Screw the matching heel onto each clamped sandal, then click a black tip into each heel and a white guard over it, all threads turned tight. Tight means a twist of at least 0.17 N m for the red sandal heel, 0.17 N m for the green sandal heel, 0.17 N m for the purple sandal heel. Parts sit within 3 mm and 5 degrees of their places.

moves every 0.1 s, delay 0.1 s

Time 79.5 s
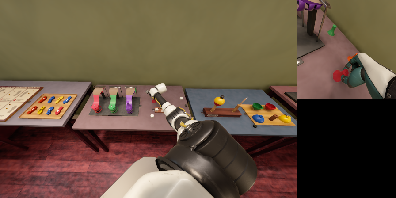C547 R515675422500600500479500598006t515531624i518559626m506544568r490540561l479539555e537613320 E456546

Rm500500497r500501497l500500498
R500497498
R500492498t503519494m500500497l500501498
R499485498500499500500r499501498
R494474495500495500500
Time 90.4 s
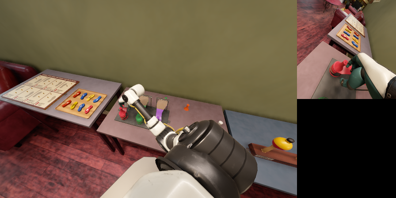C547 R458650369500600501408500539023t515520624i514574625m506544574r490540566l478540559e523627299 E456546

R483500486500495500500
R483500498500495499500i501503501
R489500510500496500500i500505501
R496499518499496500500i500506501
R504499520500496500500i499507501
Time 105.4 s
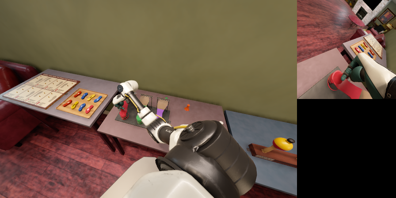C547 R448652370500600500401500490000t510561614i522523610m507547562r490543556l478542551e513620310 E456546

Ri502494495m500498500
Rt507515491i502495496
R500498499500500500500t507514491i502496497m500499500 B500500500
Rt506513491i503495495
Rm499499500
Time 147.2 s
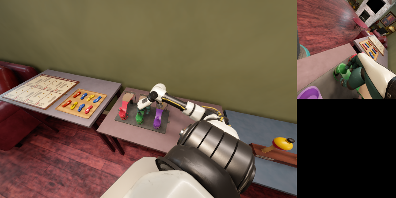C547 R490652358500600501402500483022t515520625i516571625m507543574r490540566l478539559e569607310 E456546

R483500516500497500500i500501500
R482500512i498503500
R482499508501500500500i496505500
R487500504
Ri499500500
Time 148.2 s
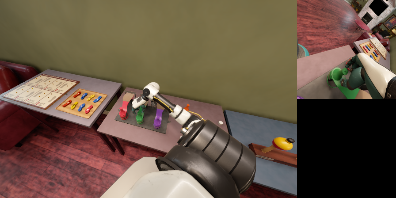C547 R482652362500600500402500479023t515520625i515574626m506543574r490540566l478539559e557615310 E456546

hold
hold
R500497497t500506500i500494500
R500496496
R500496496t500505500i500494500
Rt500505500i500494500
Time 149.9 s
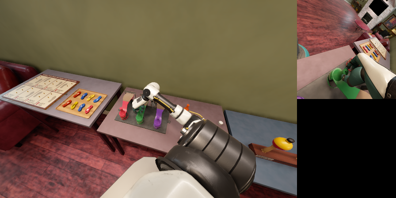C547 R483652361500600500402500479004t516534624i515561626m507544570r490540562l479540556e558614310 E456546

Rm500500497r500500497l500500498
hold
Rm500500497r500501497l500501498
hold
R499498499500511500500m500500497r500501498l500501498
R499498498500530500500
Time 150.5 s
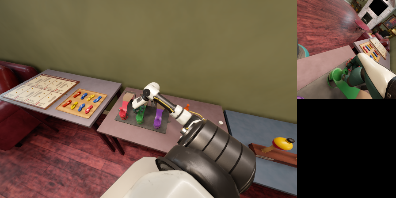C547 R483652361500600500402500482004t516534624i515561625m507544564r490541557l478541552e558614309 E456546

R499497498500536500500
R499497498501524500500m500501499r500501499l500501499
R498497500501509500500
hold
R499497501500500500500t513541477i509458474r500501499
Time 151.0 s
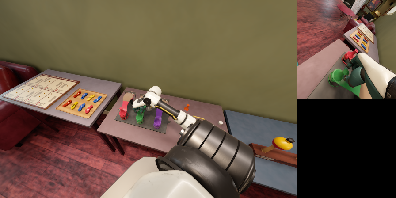C547 R482652360500600500401500516004t509534623i516560625m507545563r490542556l478542551e563616304 E456546

hold
R499497500
R499497500501503500500
R498498500501518499500
R498497499500532499500t514541476
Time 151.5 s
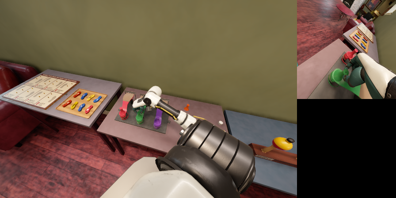C547 R483652360500600500402500518004t510534623i516560625m507545563r490543556l478542551e563616304 E456546

R499497499500528500500
R499497500501514500500
Rt519541477i508459475
hold
Rt520541476
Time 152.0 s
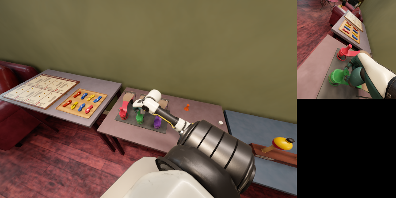C547 R482652360500600500411500546003t506534623i517560625m507545563r490543556l478542551e561621297 E456546

R499497500500505499500
R498497499500514499500t521542476
R498497499500517499500
R498497499501512500500
Rt522542475i508460476
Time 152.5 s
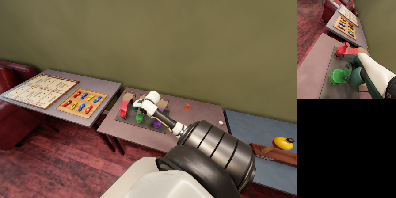C547 R482652360500600500419500559003t507534623i517560625m507545563r490543556l478542551e558624293 E456546

R499497499
hold
Rt518534484i505468484
Rt507512497i501488496
Rt500499500i500501500
Rt501497500i500504500
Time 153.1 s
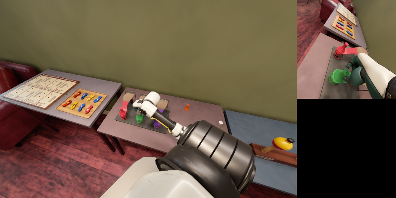C547 R482652360500600500420499560005t506532623i517560625m507545563r490543556l478542551e557625292 E456546

Rt502496500i500505500
Rt506487500i499514500m500499505r500500503l501498503
Rt509487500i499512500m500499506r500499503l500499503
Rt506492501i498506500m500500506r500498507l501498505
Rt504499501m499500506r500499503l500499503
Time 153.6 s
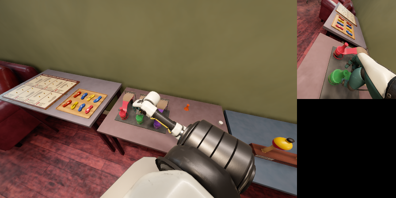C547 R482651360500600501420499560025t514519624i516574625m507544568r490541560l478540554e557625292 E456546

Rt501502501m499500505r500500502
Rm500500504r500500502l500500502
Rm500500502
Rt500501500
Rr500500502l500500502
hold
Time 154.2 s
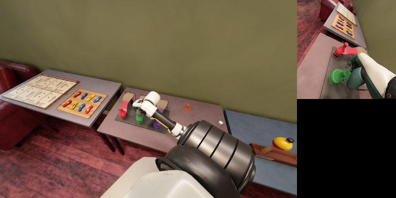C547 R482652360500600500420500560022t515521625i515573625m506543574r490541564l478540558e557625292 E456546

Rr500500502
R499498499l501499501
R499493499r500499501
R500486499500501499500
R503478500500505497500
R507473501500510495500
R511473502501515492500
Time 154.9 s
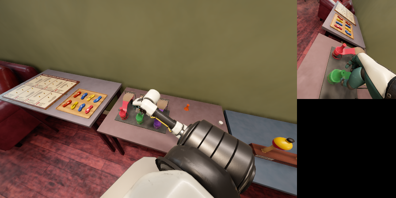C547 R483646360502600500423501563022t515521625i515573625m506543574r490540566l479539560e557624294 E456546

R513477502501517491500
R512484500500515492500
R509489500500510494500
R505495500
hold
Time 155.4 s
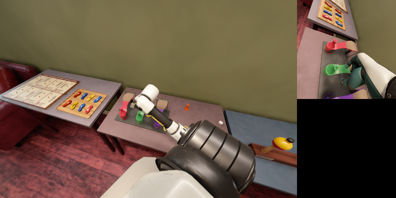C547 R490638361513599499439509579022t515521625i515573625m506543574r490540566l479539560e550626296 E456546

hold
hold
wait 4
R498499500
hold
hold
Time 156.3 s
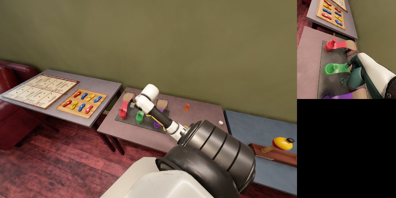C547 R490638361514599499439509579022t515521625i515573625m506543574r490540566l479539560e550626296 E456546

R499499499
hold
B498499500
B490496500
B479493499
B467490499
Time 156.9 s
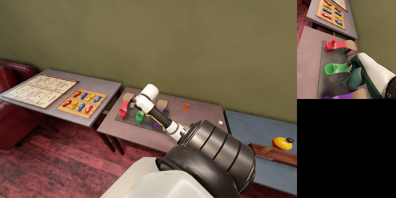C547 R490639361514599499439510579022t515521625i515573625m506543574r490540566l479539560e553626294 E456546

B458487499
B451484499
B447483499
B447483499
B451484499
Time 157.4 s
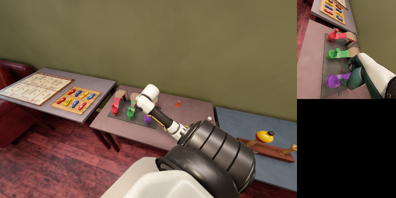C547 R490638361513599499439509579022t515521625i515573625m506543574r490540566l479539560e552626294 E456546

B456486499
B464489500
B474492500
B486496500
hold
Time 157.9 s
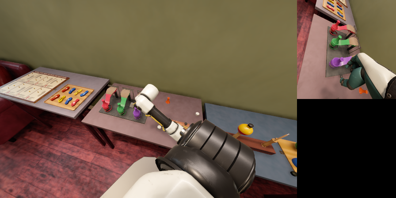C547 R489638362513599499439509579022t515521625i515573625m506543574r490540566l479539560e547626296 E456546

hold
hold
hold
hold
hold
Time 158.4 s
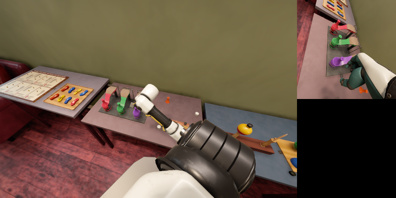C547 R490638361514599499439509579022t515521625i515573625m506543574r490540566l479539560e550626295 E456546

hold
hold
hold
R503501499499501499500
R511504499498503497500
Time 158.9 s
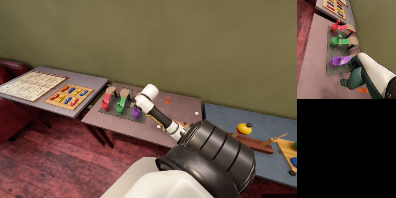C547 R490638361514599499439509579022t515521625i515573625m506543574r490540566l479539560e550626296 E456546

R523509499497507494500
R534514499496511491500
R547520499494515487500
R556523499494518485500
R563525500494522483500
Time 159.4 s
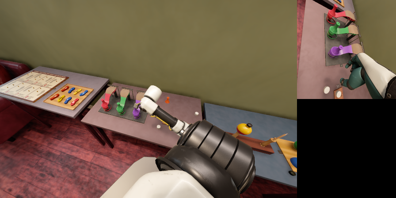C547 R502644360524597491451520585022t515521625i515573625m506543574r490540566l479539560e560621297 E456546

R567525501496524483500
R569524503498525483500
R569522504500525483500
R569521505501525483500
R569520505503525484500
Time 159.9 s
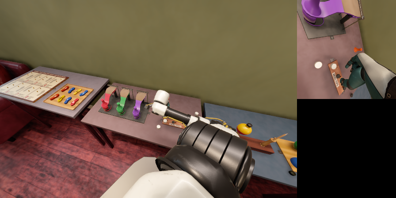C547 R535656360541587472494533594022t515521625i515573625m506543574r490540566l479539560e579607299 E456546

R571520505505524485500
R571519504507523485500
R571519502508522486500
R570519500509521486500
R570519496509520487500
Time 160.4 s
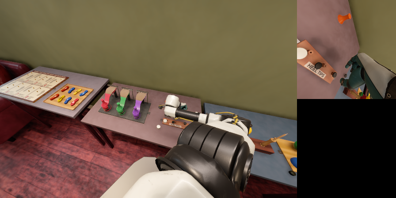C547 R569666361547578460539523589022t515521625i515573625m506543574r490540566l479539560e587597300 E456546

R567520493508518488500
R559519490507515490500
R547517488506511492500
R531513489504507495500
R519509492502504497500
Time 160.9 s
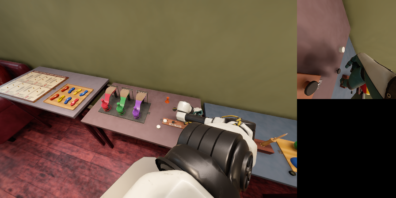C547 R601676357549575455566502575022t515521625i515573625m506543574r490540566l479539560e589598294 E456546

R508503496
R502500499
hold
hold
hold
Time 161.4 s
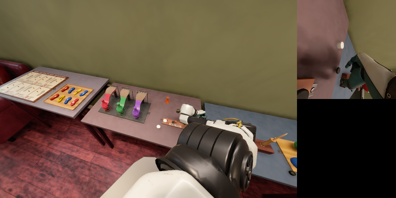C547 R605678356549574455567500574022t515521625i515573625m506543574r490540566l479539560e589599293 E456546

hold
hold
R498497500
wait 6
R498500499500497500500
R498502499500493500500
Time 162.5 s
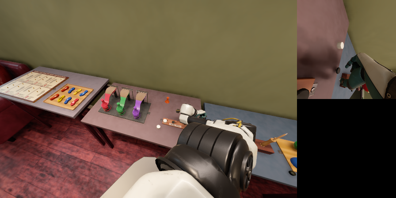C547 R604678356550574455567500575022t515521625i515573625m506543574r490540566l479539560e589598293 E456546

R498506499500486500500
R498508499500480500500
R497510498500477500500
R497510498500477500500
R498508498500481500500
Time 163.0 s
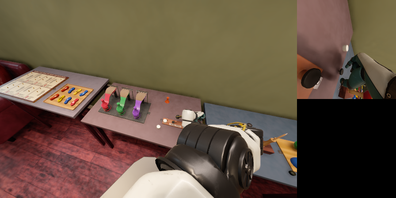C547 R604682356560574470544500590022t515521625i515573625m506543574r490540566l479539560e592598288 E456546

R498505498500487500500
R499502499500493500500
hold
hold
hold
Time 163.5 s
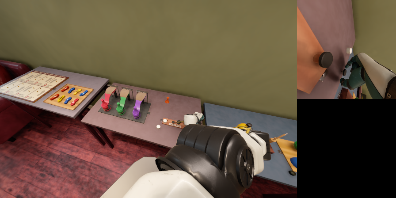C547 R604684356564574480529500596022t515521625i515573625m506543574r490540566l479539560e593597284 E456546

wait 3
R499498501
hold
hold
R499498500
hold
Rt500506500i500495500
hold
Rt500505500i500495500
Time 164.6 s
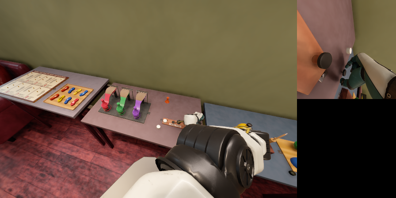C547 R604684356564574480529500596018t515524625i515571626m506543574r490540566l479539560e593597284 E456546

Rt500505500i500495500
Rt500505500i500495500
Rt500505500i500494500
Rt500502500i500496500
Rt501505498i501495498
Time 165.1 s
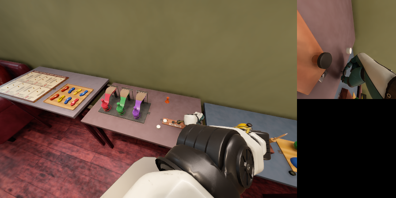C547 R604684356564574480529500596009t515530625i515565626m506544574r490540566l479539560e593597284 E456546

Rt501510497i501491497m500500497r500500497l500501498
Rt502513496i502488496l501500497
Rm500500497r500500497l501500497
Rt501512497m500500497r500500497l501500497
Rm500500497
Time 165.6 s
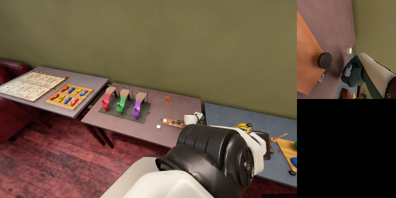C547 R604684356564574480529500596008t515531624i516564625m506544571r491540563l479539557e593597284 E456546

Rt501508498i501492498m500500497r500500497l500500498
Rt500505499i500495499m500500497r500500497l500500498
Rm500500497r499501498l500501498
R499497499l500501499
R499491500r499502500l500501500
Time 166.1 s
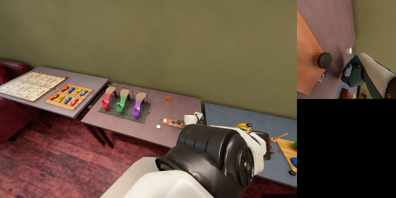C547 R604684356564574480529500596008t515531624i515564626m506544566r491540559l479539554e593597284 E456546

R497484500
R486475502500497500500
R471469503500493500500
R452466505500489500500t501506498i501494498m500500501
R439467506500486500500t501508498i501492498
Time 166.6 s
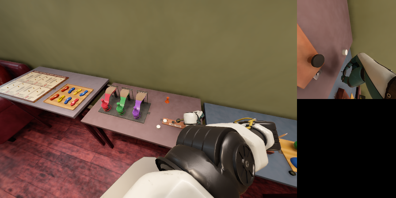C547 R598675357565574484524500597008t515530624i515564626m506544565r490542559l479540554e598584292 E456546

R431470508500483500500t501509498i501491498m500501499r500501498l500501499
R429472508500481500500t501510497i501490497m500501498l500501498
R428475508500480500500t501511497i501489497m500501498r500501498
R428476508500479499500t501512496i502488496
R427478509500478500500m500500499r500501499l500500499
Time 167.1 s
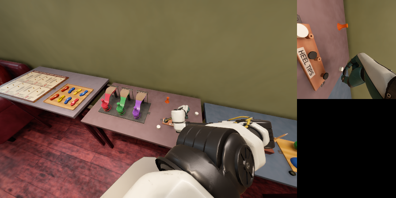C547 R566662362567575503495500600008t515531624i515563625m507545564r490543557l478541552e592598287 E456546

R426479509500476500500t501512497
R427481509500475500500i502489497m500500499
R428482509500475499500
R428483509500475500500
R428484509500474500500
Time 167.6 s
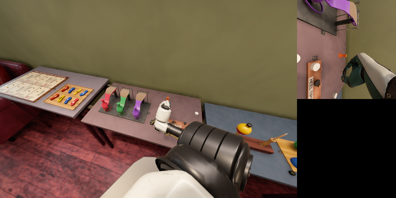C547 R532653368561574529457500590008t515531624i516563625m507545563r490543556l478541551e568623278 E456546

R428485510500473500500
R428486510500473500500
R428487510500473500500
R428488510500474500500
R428489511499474500500
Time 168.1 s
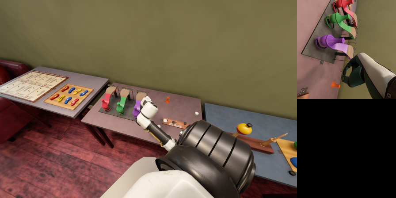C547 R497646374543574551423500564008t515531624i516563625m507545563r490543556l478541551e539634277 E456546

R428490511499474501500
R428491512500474501500
R429493512500475500500
R428494512500476500500
R429495512499477500500
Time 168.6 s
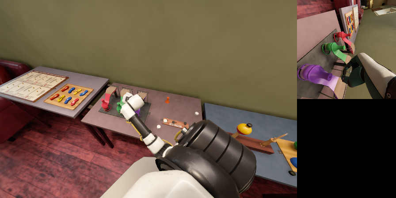C547 R466642381522574564405500532008t515531624i516563625m507545563r490543556l478541551e518633283 E456546

R429497512499478500500
R428498513499478501500
R429500513500480501500
R432502513500482500500
R439505512500485500500
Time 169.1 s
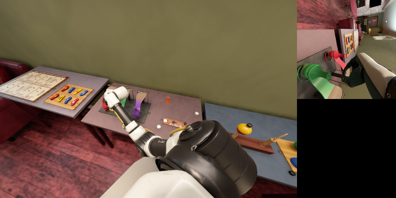C547 R431640388498574567400500497008t515531624i516563625m507545563r490543556l478541551e496623294 E456546

R449507510499488500500
R465508507499492500500
R480508503499495500500
R493507500
R499503499500499501500t502508498i501492498r500500499
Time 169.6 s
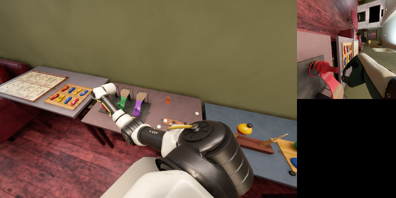C547 R408643393486574565402501478008t515531624i516563625m507545563r490543556l478541551e483610304 E456546

Rt502505499i500495499m500500501r500499500
Rm500500502r500499501l501500501
Rm500499503r500499502l501500502
Rt500505499l501499502
hold
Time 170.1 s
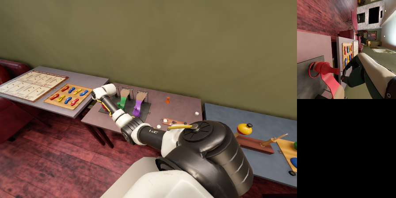C547 R408644393485574565402500478009t516530625i515564626m507544565r490542558l478541552e483610304 E456546

R501499498
hold
R501499498
hold
hold
R500498498
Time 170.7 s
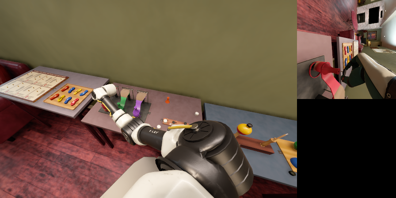C547 R408644393485574565402500478009t516530625i515564626m507544566r490542558l479540553e483610304 E456546

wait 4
Rt499506498m500500501r500500501l500500501
R500497498
hold
hold
hold
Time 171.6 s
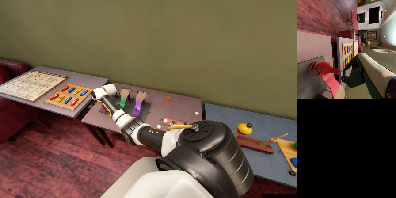C547 R408644393485574565402500478008t514531624i515564626m507544566r490542559l478540554e483610304 E456546

R499500500500500498500
R499501501501500497500
R499501501
R500502499
R501503499
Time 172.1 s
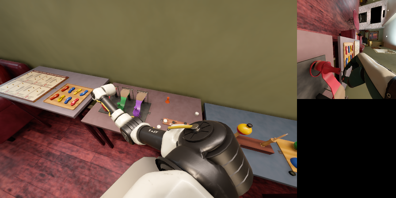C547 R408645393487574566402503478008t514531624i515564626m507544566r490542559l478540554e482609304 E456546

R501505499
R501506499
R500505498
R500503498
hold
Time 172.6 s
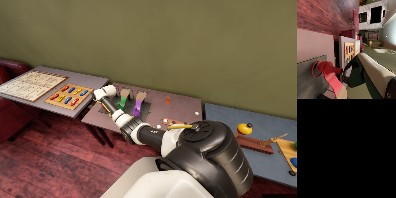C547 R408647393487574566402502478008t514531624i515564626m507544566r490542559l478540554e483609304 E456546

Rt502506499i501492498
R500500499t503507499i501491498m500501499r500500499l500501499
Rt503508498i502490497m500501498r500501498l500501498
Rt503510498i502489497m500501498
Rt503511497i502488497m500501498r500501498
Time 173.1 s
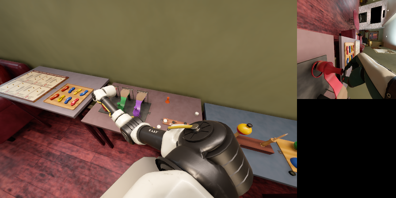C547 R408648393487574566402503478008t514531624i515564625m507545565r490543558l478541552e482609305 E456546

R500501498t504518494i503483494m500500499
R501502497t504521493i503480493l500500499
R501504497t504521493i503479492
R501506497m500500499
R500506498
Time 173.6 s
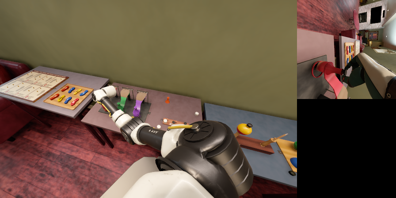C547 R408648393487574566402502478007t513532624i515563625m507545563r490543556l478541551e483609305 E456546

hold
R501501498499500499500
R501497498
R501496498t507521493
R501496498
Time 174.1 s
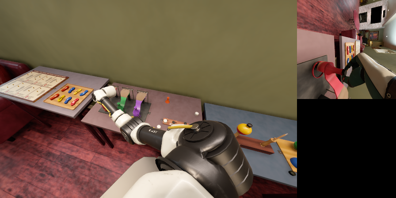C547 R408648393487574566402503478007t514532624i515563625m507545563r490543556l478541551e482609305 E456546

Rt505518494i503482494
Rt503512497i502489497r499500499
Rt501509498i501491498
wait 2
Rt501507498i501492498
Rt500503499i500497499
Rt500499500i500501500
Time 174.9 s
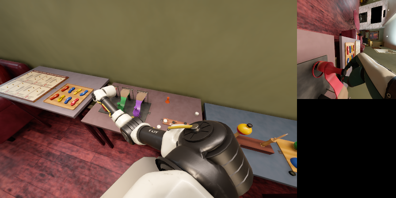C547 R408648393487575565402503478009t515530625i515564626m507545562r489543556l478541551e483609304 E456546

Rt500497500i500503500
Rt500495500i500505500
Rt500483499i500516499m500499505r500498504l501499504
Rt500478500i500521500m500499506r500499504l501499503
Ri500516500m499500507r501498507l501498506
Rt500491500m499500506r500500504l500500503
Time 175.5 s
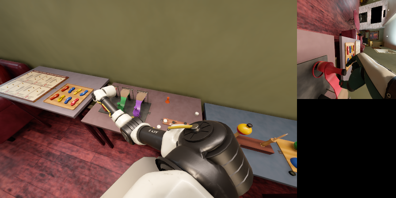C547 R408648393488575565402503478041t515509625i515586626m507544568r490541560l478540555e483609304 E456546

Rm500500505r500501503l500500503
Rr500500502
Rm500500502r500500502l501499503
hold
Rr500499501
Rr500499501
R501499501
R503500504500500501500
